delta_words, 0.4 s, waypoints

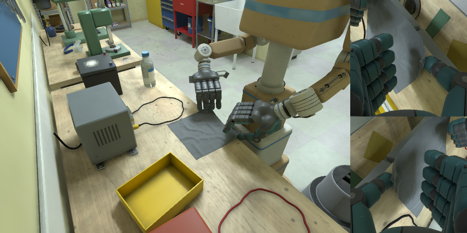R 123 576 784, 4 67 -74, -1 -74 -67, 49, tips 0 -40 180, 43 35 184, 14 35 184, -14 35 184, -43 35 184. L 218 576 619, -64 69 33, 63 72 -29, 49, tips 0 40 180, 43 -35 183, 14 -35 183, -14 -35 183, -43 -35 183. Camera 1514, -3 63 78, 100 6 0

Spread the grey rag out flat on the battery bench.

R right 1 down 3 away 4 tipaway 0 close 14t500507500i500492500m500492500r500492500l500492500 L right 4 down 3 near 1 close 14t500493500i500508500m500508500r500508500l500508500
